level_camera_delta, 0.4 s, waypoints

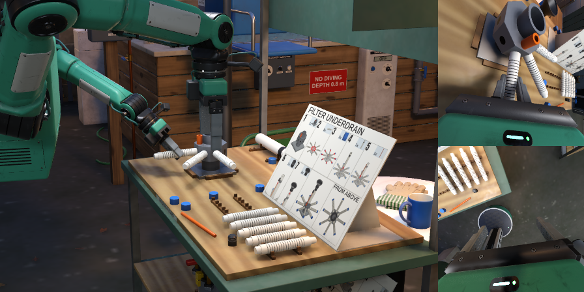R -20 343 1249, 0 100 0, 20 0 -98, 110. L -135 607 1985, 68 71 -18, 32 -51 -80, 22. Base. Camera 698, 0 28 96, 100 1 0

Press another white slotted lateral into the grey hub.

R499500499500500500500 L502500500500500501478 B500500500
